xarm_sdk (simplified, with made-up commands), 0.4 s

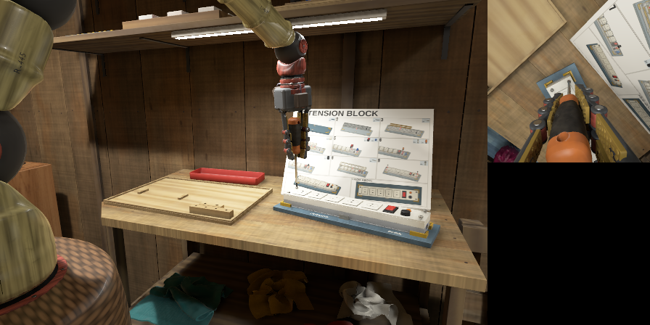R 733 -49 959, 9 -1 -100, 92 -39 8, 27. Base. Camera -48 -530 1130, 74 64 -21, 65 -76 -2
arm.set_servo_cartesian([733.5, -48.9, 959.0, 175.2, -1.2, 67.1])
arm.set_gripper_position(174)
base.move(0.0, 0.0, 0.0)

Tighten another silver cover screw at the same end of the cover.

arm.set_servo_cartesian([733.1, -46.8, 960.4, 177.0, -4.3, 26.2])
arm.set_gripper_position(0)
base.move(0.0, -0.1, 0.0)
